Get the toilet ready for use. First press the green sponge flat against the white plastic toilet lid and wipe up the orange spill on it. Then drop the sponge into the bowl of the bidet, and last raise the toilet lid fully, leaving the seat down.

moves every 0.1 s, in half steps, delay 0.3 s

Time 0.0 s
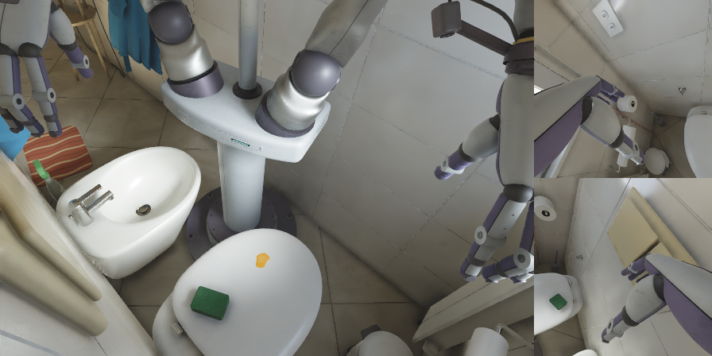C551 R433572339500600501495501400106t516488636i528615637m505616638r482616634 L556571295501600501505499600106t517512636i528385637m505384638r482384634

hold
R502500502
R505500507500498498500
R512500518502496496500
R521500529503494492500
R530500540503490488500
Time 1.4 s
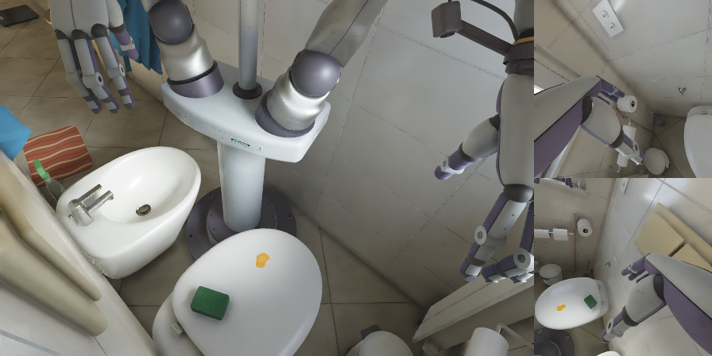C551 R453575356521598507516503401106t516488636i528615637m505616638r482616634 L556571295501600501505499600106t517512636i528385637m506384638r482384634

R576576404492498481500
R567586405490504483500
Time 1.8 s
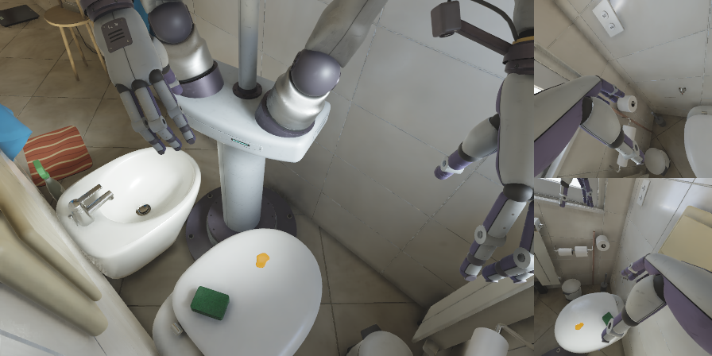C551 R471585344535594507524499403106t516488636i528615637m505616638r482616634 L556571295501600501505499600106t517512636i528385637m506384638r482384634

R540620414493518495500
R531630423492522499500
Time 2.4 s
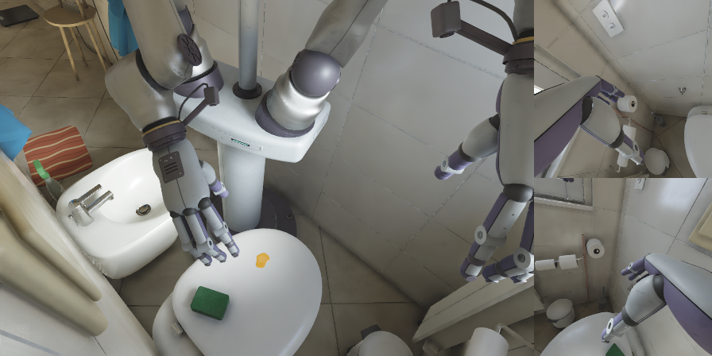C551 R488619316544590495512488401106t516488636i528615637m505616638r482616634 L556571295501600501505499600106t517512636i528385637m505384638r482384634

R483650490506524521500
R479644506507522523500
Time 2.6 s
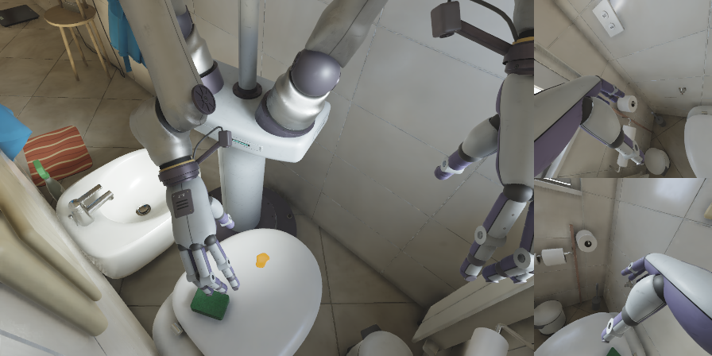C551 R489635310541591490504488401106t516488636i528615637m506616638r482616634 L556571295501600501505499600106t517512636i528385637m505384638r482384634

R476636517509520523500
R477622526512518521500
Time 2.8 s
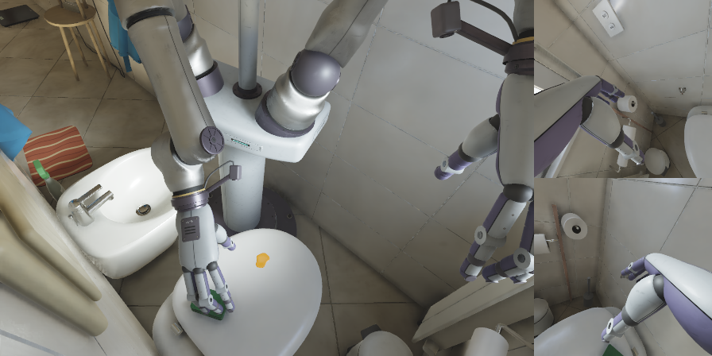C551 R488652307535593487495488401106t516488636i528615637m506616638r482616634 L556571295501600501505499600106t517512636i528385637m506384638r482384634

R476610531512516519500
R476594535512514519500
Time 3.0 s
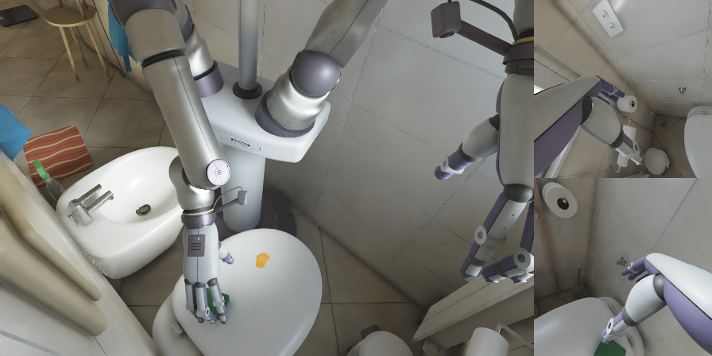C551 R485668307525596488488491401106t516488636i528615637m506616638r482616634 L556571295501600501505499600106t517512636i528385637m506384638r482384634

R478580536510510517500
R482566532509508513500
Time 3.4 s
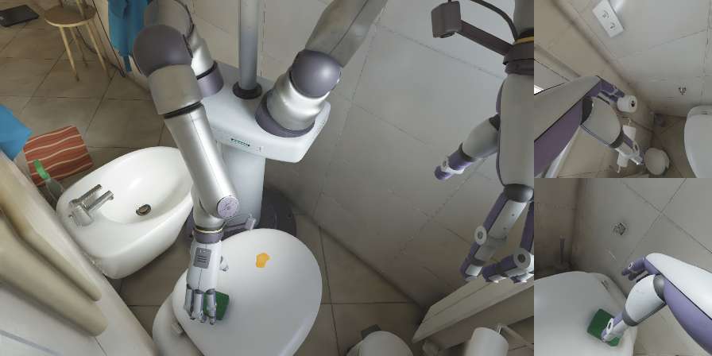C551 R479692314509599494477496403106t516488636i528615637m506616638r482616634 L556571295501600501505499600106t517512636i528385637m505384638r482384634

R495514509504502504500
R498506504
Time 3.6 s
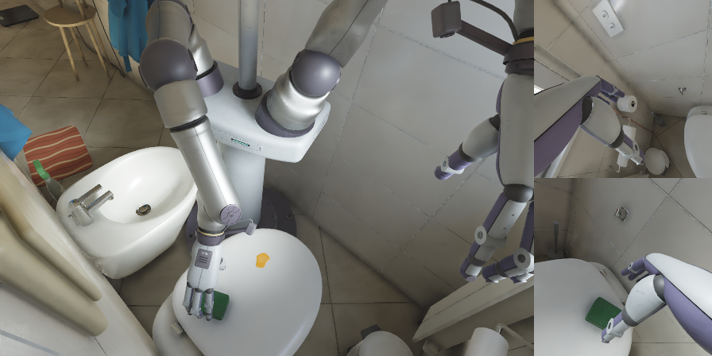C551 R477700318504600497474498403106t516488636i528615637m505616638r482616634 L556571295501600501505499600106t517512636i528385637m506384638r482384634

hold
hold
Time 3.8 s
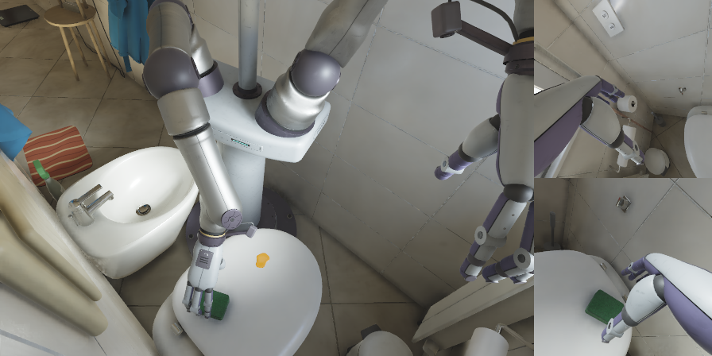C551 R476704320501600500472500404106t516488636i528615637m505616638r482616634 L556571295501600501505499600106t517512636i528385637m505384638r482384634

R498518496t500501500i500499500m500499500r500499500
R497540494t500506501i499494501m500493500r501493500
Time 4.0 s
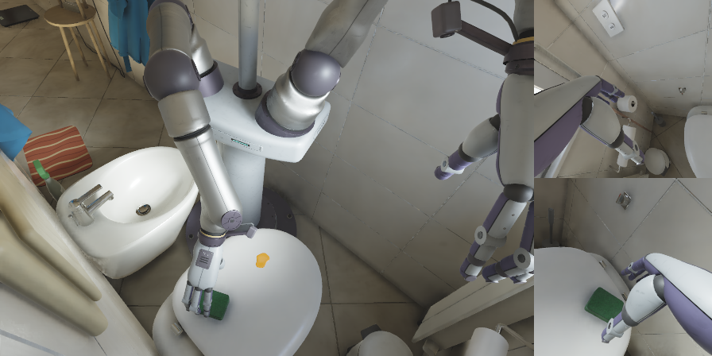C551 R475704321500600500472500404106t516488636i528615637m506616638r482616634 L556571295501600501505499600106t517512636i528385637m506384638r482384634

R495562491t500512501i499488501m500488500r501488500
R495574489t500514501i499487500m500488500r501488500
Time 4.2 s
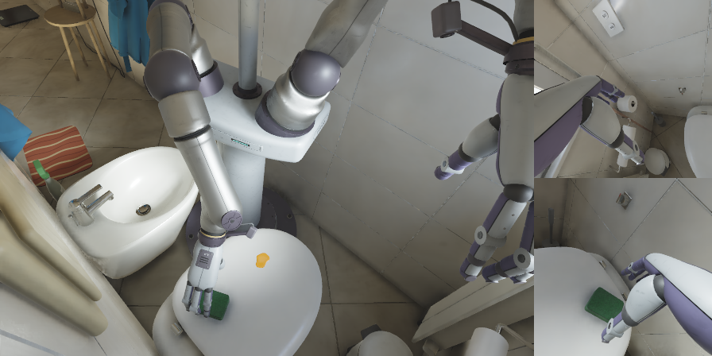C551 R475705320500600500472500404106t516488636i528615637m505616638r482616634 L556571295501600501505499600106t517512636i528385637m506384638r482384634

R495572491t500508500i499492500m500495500r500495500
R498564496t500505500i500499500m500499500r500495500
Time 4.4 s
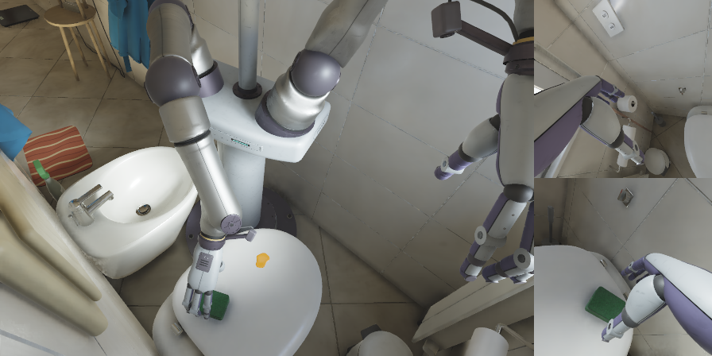C551 R475709320500600500472500404106t517490636i528613638m506614638r483614634 L556571295501600501505499600106t517512636i528385637m505384638r482384634

R500552498t500501500i500499500m500498500r500498500
R500540500t500503500m500499500r500496500
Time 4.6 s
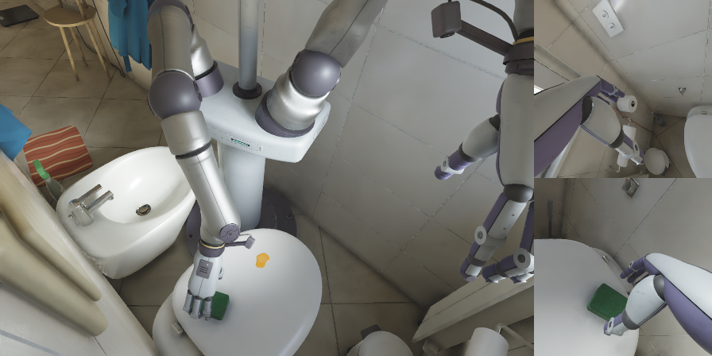C551 R475719319500600501472501404085t517501637i527602638m506604638r483604634 L556571295501600501505499600106t517512636i528385637m506384638r482384634

R500520498t500510500i500494500m500497500
Rt500501500i500498500m500496500
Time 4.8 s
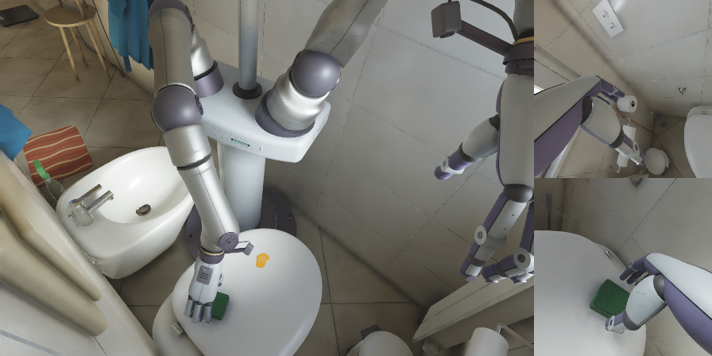C551 R474725319500600501472501404083t517503637i527601638m505604638r484602634 L556571295501600501505499600106t517512636i528385637m506384638r482384634

R500500500t500505500i500497500
Rt500501500r500498500
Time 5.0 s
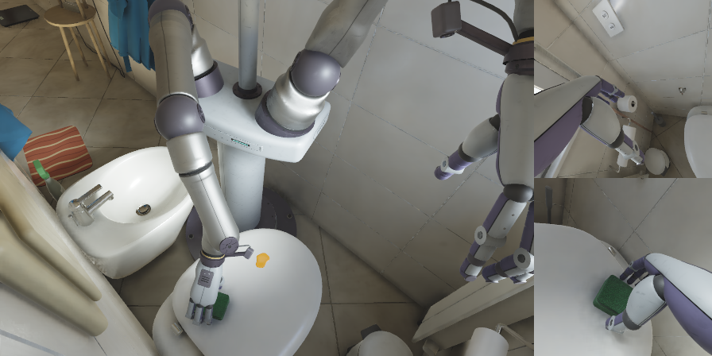C551 R474728318500600500472500404081t517504637i527600638m505603638r484601634 L556571295501600501505499600106t517512636i528385637m505384638r482384634

Rt500507500i499493500m500494500r501492500
Rt500510500i499489500m500489500r501488500
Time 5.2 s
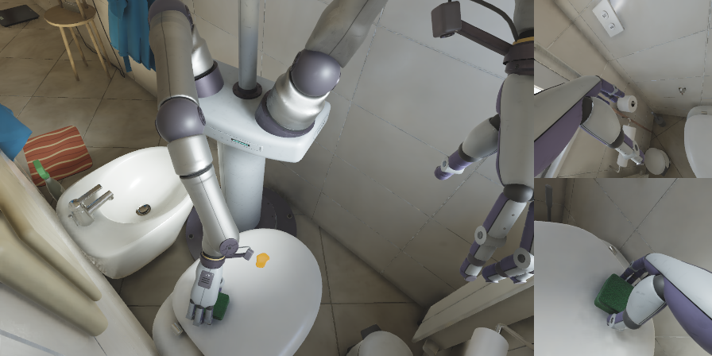C551 R474729318500600500472500404073t517509637i527597638m506601638r484599634 L556571295501600501505499600106t517512636i528385637m506384638r482384634

Rt500510500i499489500m500488500r501488500
Ri499490500m500488500r501490500
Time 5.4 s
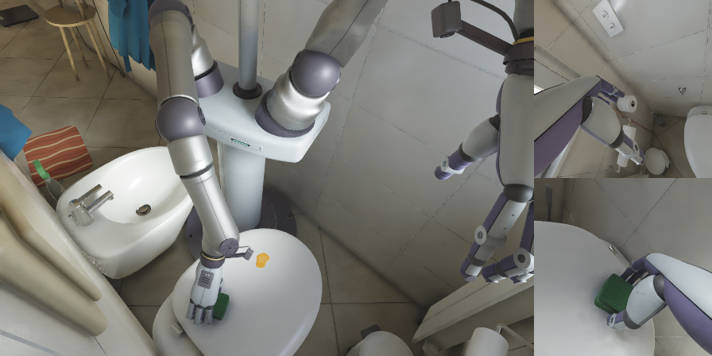C551 R474729318500600500472500404072t517509637i527597638m505599638r484599634 L556571295501600501505499600106t517512636i528385637m506384638r482384634

Rt500505499i500497499m500499499r500496500
Rt500515498i499493499m500497499r500496500
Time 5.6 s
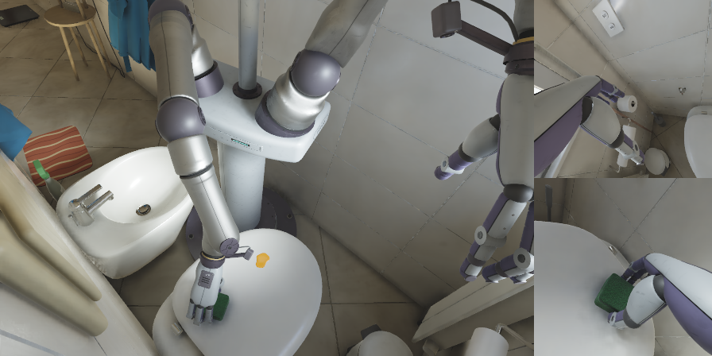C551 R474729318500600500472500404063t517514637i526591638m506594638r485592634 L556571295501600501505499600106t517512636i528385637m505384638r482384634

Rt501522496i499489498m500495498
Rr500496500
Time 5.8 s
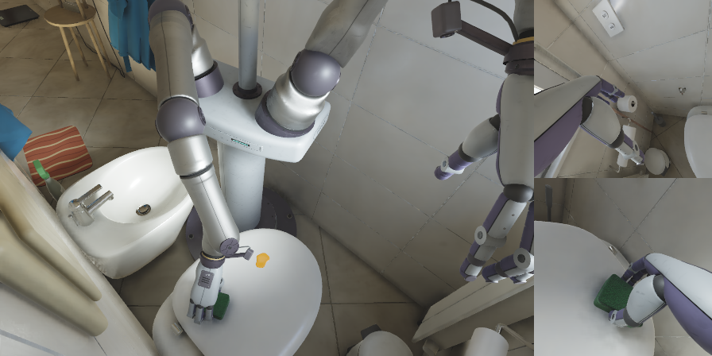C551 R474729318500600500472500404054t517516637i526586638m506587638r485586634 L556571295501600501505499600106t517512636i528385637m505384638r482384634

Rt501518496i499489498m500493499r500494499
Rt500513498i499491499r501494499
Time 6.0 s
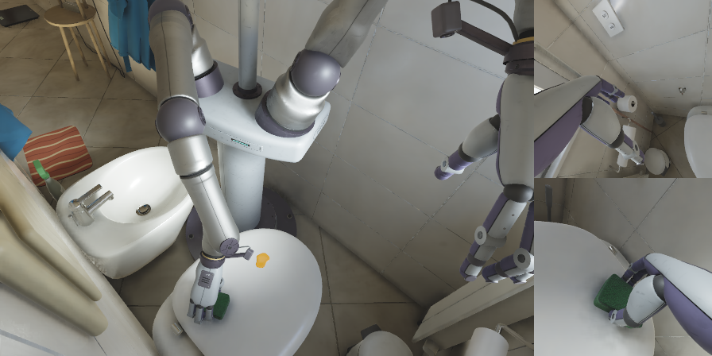C551 R474729318500600500472500404052t517518637i526586638m505587638r485585634 L556571295501600501505499600106t517512636i528385637m505384638r482384634

Rt500509499i499493499r501494499
Rt499505499i500495499m500497500r501494500
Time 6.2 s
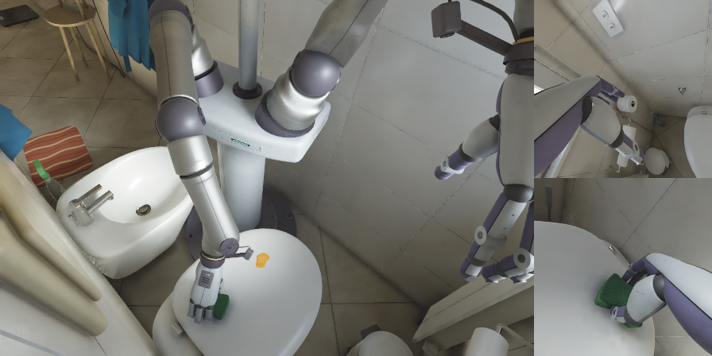C551 R474729318500600500472500404041t518526636i525582638m506584637r485584634 L556571295501600501505499600106t517512636i528385637m505384638r482384634

Rt499504500i500497500
Rt499503499i500498500
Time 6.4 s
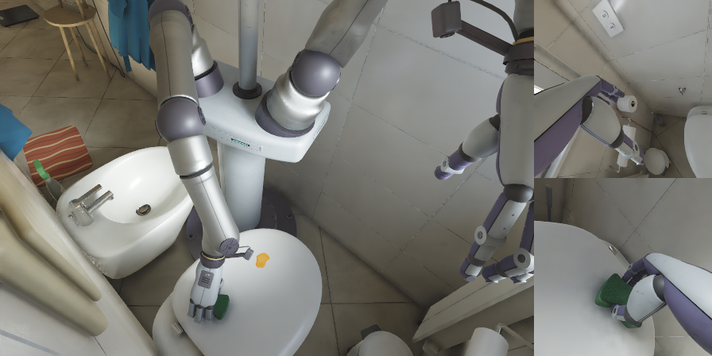C551 R474729318500600500472500404036t518528636i525580637m505582637r485582634 L556571295501600501505499600106t517512636i528385637m505384638r482384634

Rt499503499i500498500m500499500r500496499
R500490500t499503499i500498500
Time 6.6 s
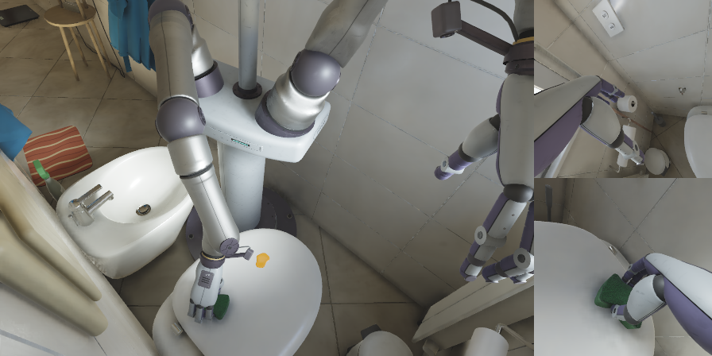C551 R474729318500600500472500404037t518527636i525579637m505581637r486580634 L556571295501600501505499600106t517512636i528385637m506384638r482384634

R500470500t499504500
R502446502500496500500t499504500i500498500m500499500
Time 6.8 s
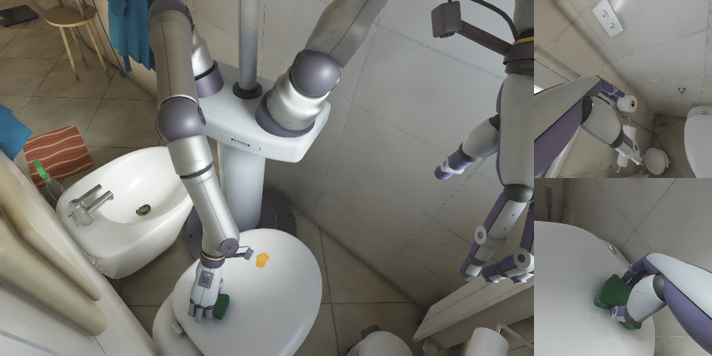C551 R474729318500600500472500404041t517523637i525580638m506581637r486579634 L556571295501600501505499600106t517512636i528385637m506384638r482384634

R503426508500490500500
R508436519500482500500
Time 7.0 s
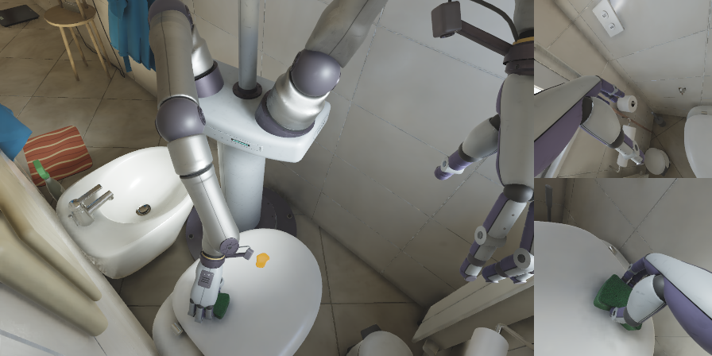C551 R474728318500600500472500404043t517521637i525581638m505581638r486578634 L556571295501600501505499600106t517512636i528385637m505384638r482384634

R513468530500472502500i500498500
R518494536502466502500
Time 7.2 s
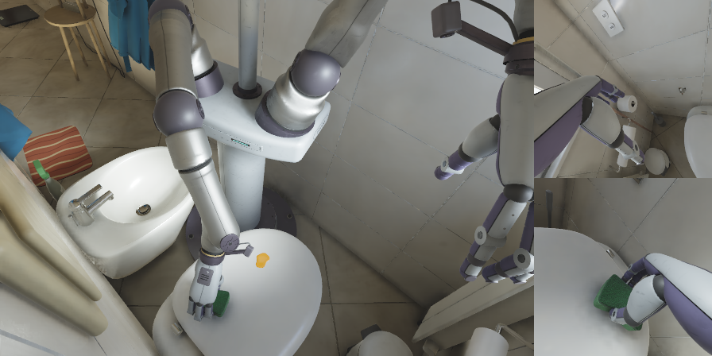C551 R474723318500600500473500404046t517519637i525581638m505582638r486578634 L556571295501600501505499600106t517512636i528385637m506384638r482384634

R518504536502464500500t500505500m500499500
R516504536500464500500
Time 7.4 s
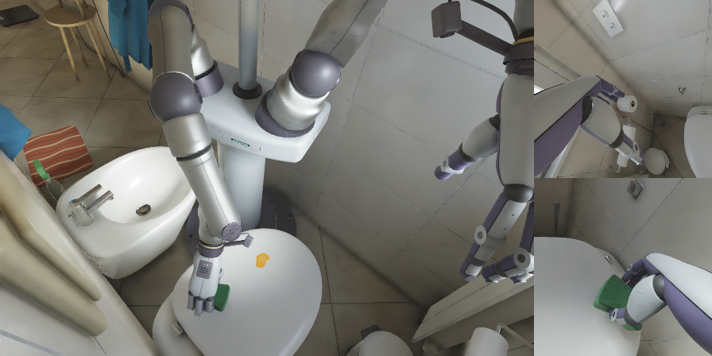C551 R475715320500600499479500402046t517519637i525581638m505582638r486578634 L556571295501600501505499600106t517512636i528385637m506384638r482384634

R518504536500464500500t500506499
R518504536500464500500
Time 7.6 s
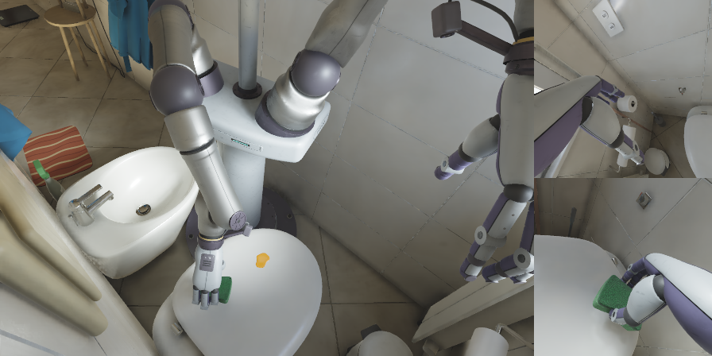C551 R477714324500600500492500400047t517519637i525582638m505582638r486578634 L556571295501600501505499600106t517512636i528385637m506384638r482384634

R518504536500464500500
R518504536500464500500
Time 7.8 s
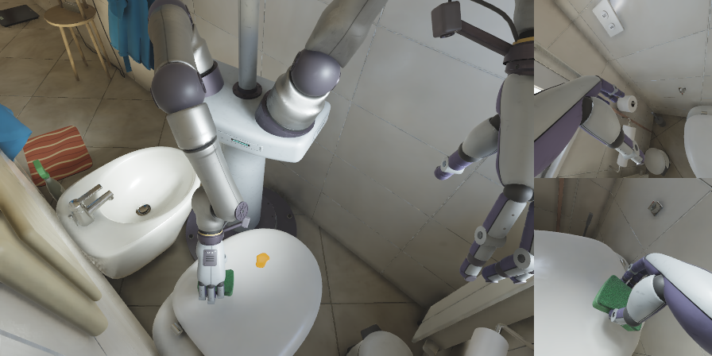C551 R479715328500600500506500400048t517518638i525582638m506582638r486578634 L556571295501600501505499600106t517512636i528385637m506384638r482384634

R518504536500464500500
R518504536500464498500
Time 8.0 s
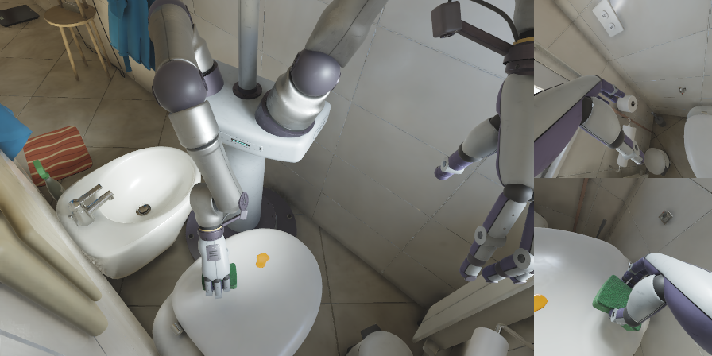C551 R480715332500600500520500402048t517518637i525582638m506582638r486578634 L556571295501600501505499600106t517512636i528385637m506384638r482384634

R518506538500464498500
R518506538500464500500
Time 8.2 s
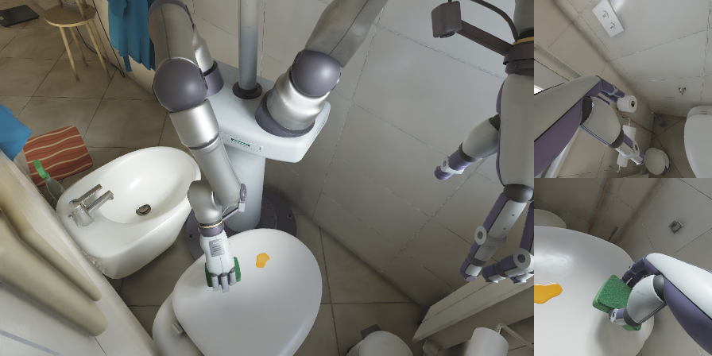C551 R482715337499600500533500406048t517518637i525582639m506582638r486578634 L556571295501600501505499600106t517512636i528385637m505384638r482384634

R518504538500464500500
R516504536500464498500
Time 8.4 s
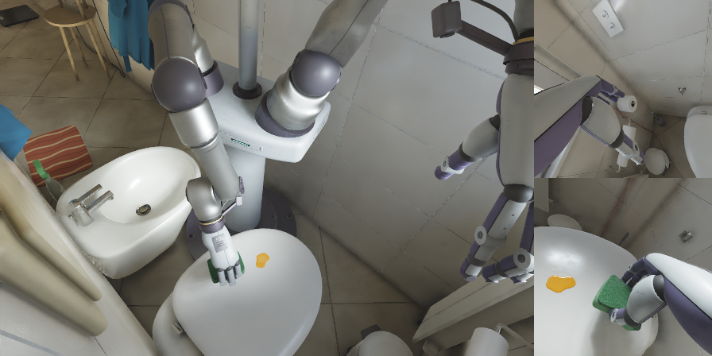C551 R484716341500600500546500411048t517518637i525582639m505582638r486578634 L556571295501600501505499600106t517512636i528385637m505384638r482384634

R516504536500466498500
R516504536500464500500
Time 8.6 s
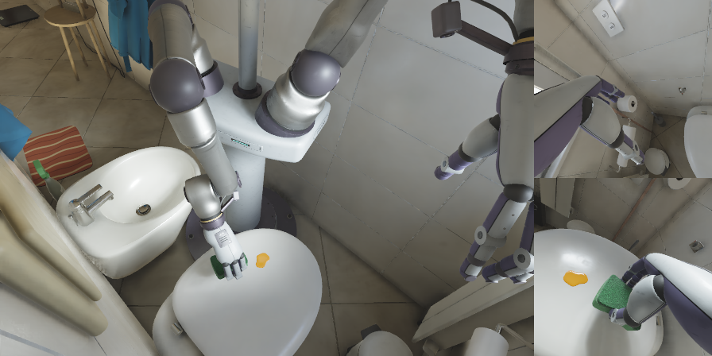C551 R486716345500600500558500418048t517518637i525582639m505582638r486578634 L556571295501600501505499600106t517512636i528385637m505384638r482384634

R516504536500464500500
R516504536502464500500
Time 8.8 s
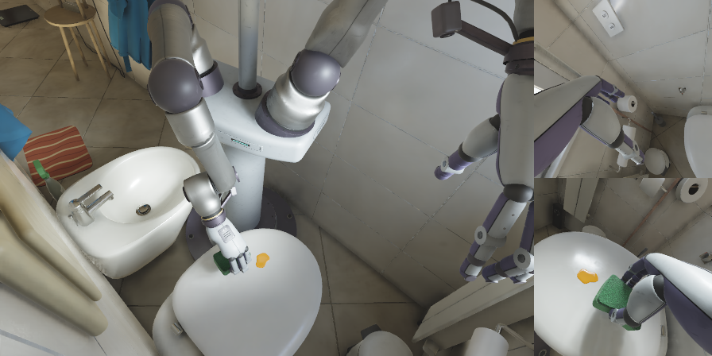C551 R488717349500600500568500427048t517518637i525582639m506582638r486578634 L556571295501600501505499600106t517512636i528385637m506384638r482384634

R518504538502464500500
R518504536500466498500
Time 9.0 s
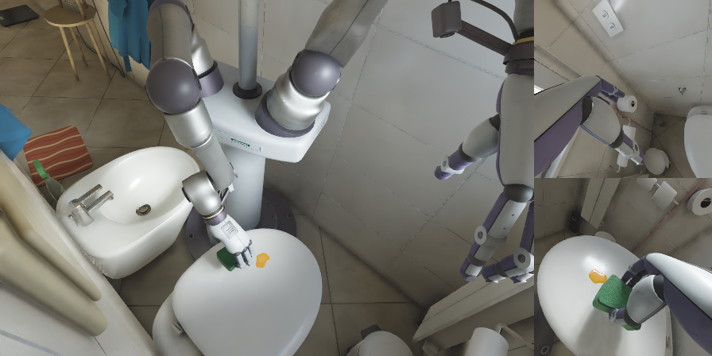C551 R490717354500600499580500440048t517518637i525582639m505582638r486578634 L556571295501600501505499600106t517512636i528385637m506384638r482384634

R516504536500466498500
R513504528500472500500
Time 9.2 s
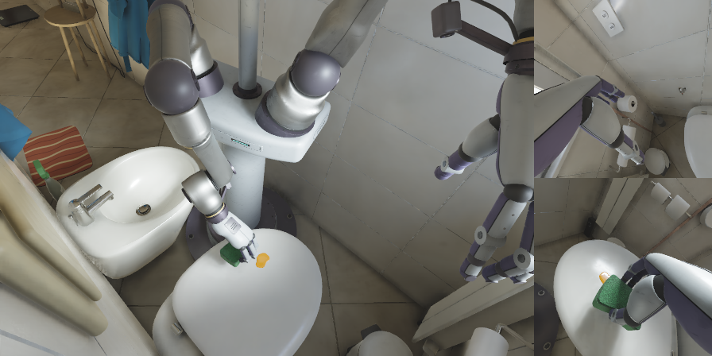C551 R492718357499600500586500449048t517518637i525582639m506582638r486578634 L556571295501600501505499600106t517512636i528385637m506384638r482384634

R510502521500478500500
R507502513500488500500
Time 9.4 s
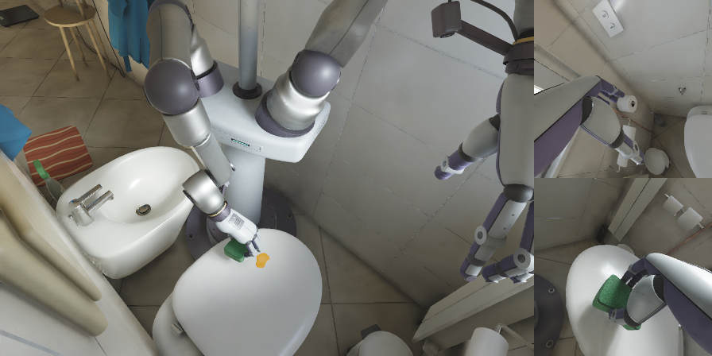C551 R494718361500600500592500460048t517518637i525582639m506582638r486578634 L556571295501600501505499600106t517512636i528385637m506384638r482384634

hold
hold
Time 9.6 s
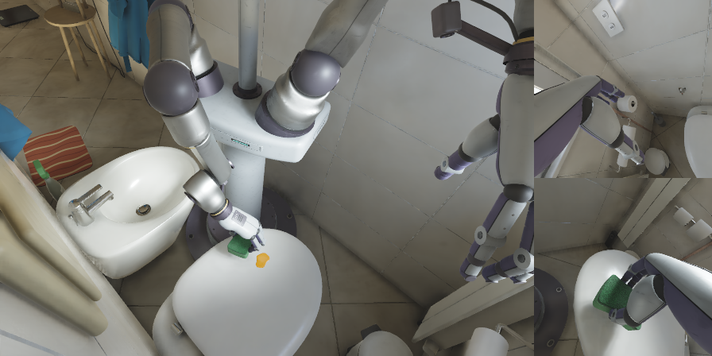C551 R495718365500600500596500473048t517518637i525582639m505582638r486578634 L556571295501600501505499600106t517512636i528385637m506384638r482384634

R500500500502500498500
hold
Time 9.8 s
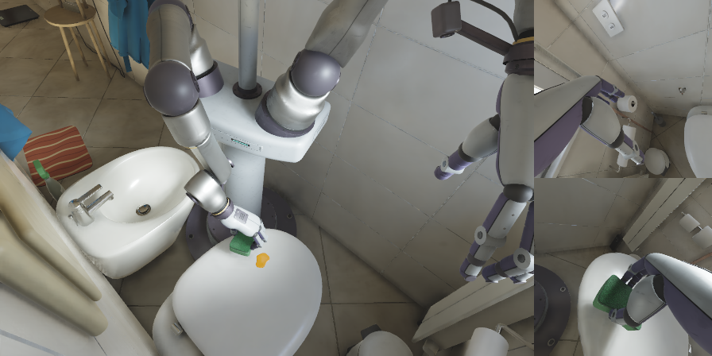C551 R496719366500600499597500476048t517518637i525582639m506582638r486578634 L556571295501600501505499600106t517512636i528385637m506384638r482384634

R500500500500500500500
hold
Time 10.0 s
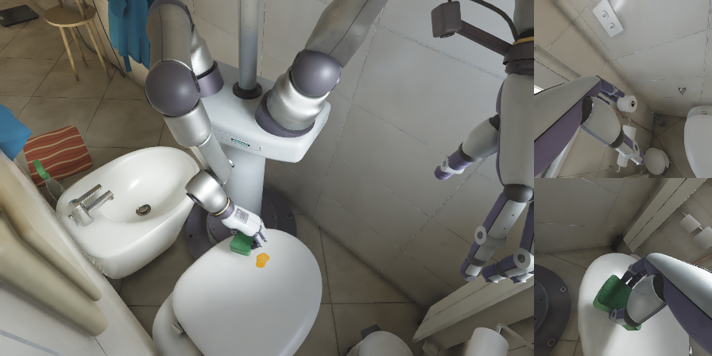C551 R496719366500600500597500476048t517518637i525582639m505582638r486578634 L556571295501600501505499600106t517512636i528385637m505384638r482384634

R500512500
R500526500
